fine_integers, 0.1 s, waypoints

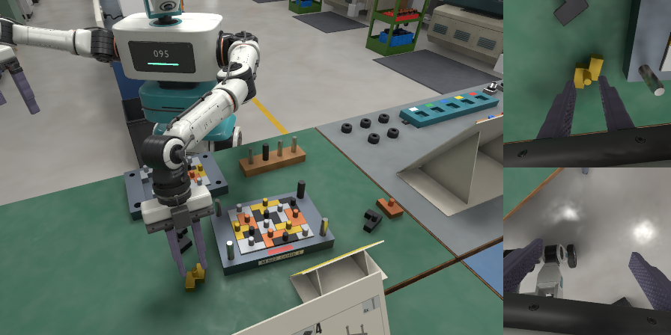R 360 -371 218, 0 0 -100, -26 -97 0, 128. L 709 228 56, 24 14 -96, -51 86 0, 34. Base. Camera 1080 416 638, -77 -12 -63, -14 99 -2
36009,-37092,21836,31106,-4058,-50,12800,70881,22793,5613,-7582,27673,1075,3383,0,0,0

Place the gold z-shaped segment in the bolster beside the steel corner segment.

36013,-37024,21872,31103,-4058,-56,12800,70927,22882,4576,-7463,27722,1050,3383,1,1,0
